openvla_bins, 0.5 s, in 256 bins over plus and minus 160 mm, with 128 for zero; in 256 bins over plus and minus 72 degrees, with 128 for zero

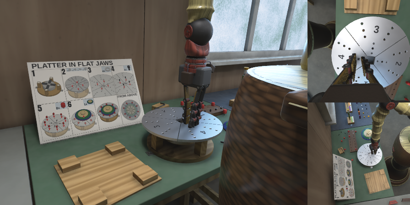R 122 57 694, -3 95 31, -68 -25 69, 17. Camera 1202, 3 -95 -32

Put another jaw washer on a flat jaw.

149 99 157 128 150 135 42
